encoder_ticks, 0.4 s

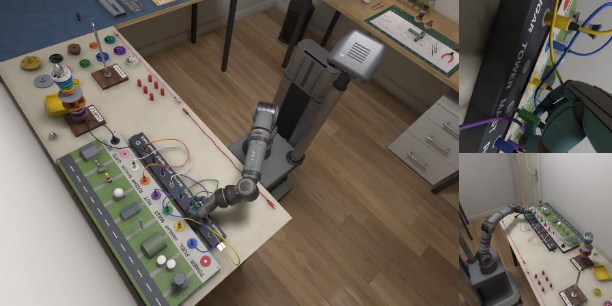R joints -15 20 21 81 -74 63 14, 577 116 61, 30 -82 -48, 93 37 -6, 2, tips 16 28 90, 15 49 91, 6 38 54. Torso joints 231. Base. Camera 805 411 987, -43 -33 -84, -75 65 13
1876,2276,2290,2969,1204,2769,2209,2,16,28,90,15,49,91,6,38,54,231,0,0,2048

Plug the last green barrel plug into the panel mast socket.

1874,2292,2289,2960,1208,2776,2190,0,16,32,89,16,45,90,6,38,54,231,0,0,2048
